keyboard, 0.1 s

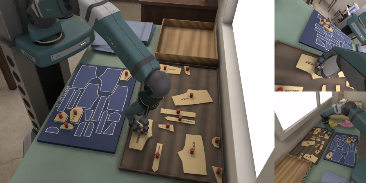R 15 709 585, 27 96 -11, -77 28 58, 7, tips 15 34 124, 24 54 125, 6 57 125. Base. Camera 738, 0 67 74, 100 0 0

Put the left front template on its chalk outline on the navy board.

> r13 x7
